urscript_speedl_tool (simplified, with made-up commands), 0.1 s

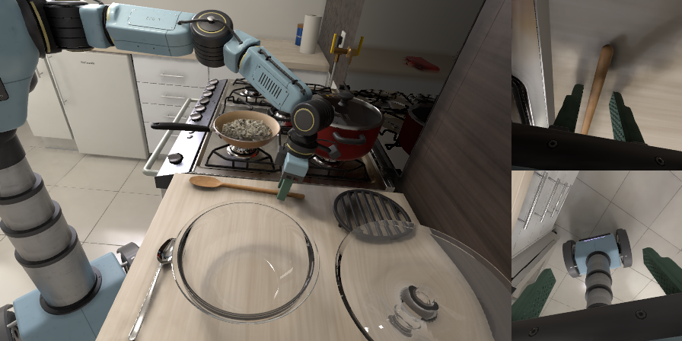R -408 263 247, 0 100 0, -74 0 -67, 110. L 101 453 540, -17 98 2, -13 -1 -99, 34. Camera 1383, 4 59 80, 100 -7 0

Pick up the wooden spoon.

right: speedl(in_tool([0.000, 0.000, 0.000, 0.00, 0.00, 0.00]), a=5)
right: rq_move(0)
left: speedl(in_tool([0.003, -0.001, 0.021, -0.01, 0.00, -0.04]), a=5)
left: rq_move(177)
